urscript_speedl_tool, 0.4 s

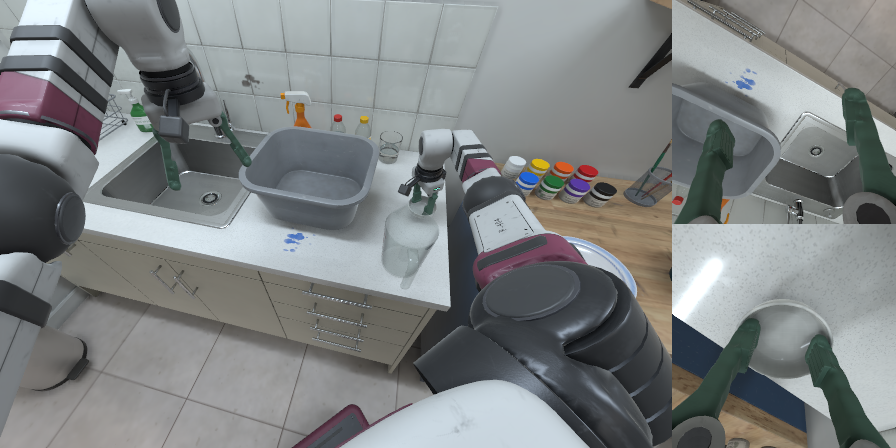R 254 562 555, 12 99 4, -33 0 94, 45. L -207 275 355, 0 100 0, -85 0 -52, 100. Camera 606, 0 76 65, 100 0 0

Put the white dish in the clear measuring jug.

speedl(in_tool([0.006, -0.048, -0.146, 0.05, 0.03, 0.61]), a=5) # right
rq_move(111) # right
speedl(in_tool([0.000, 0.000, 0.000, 0.00, 0.00, 0.00]), a=5) # left
rq_move(0) # left
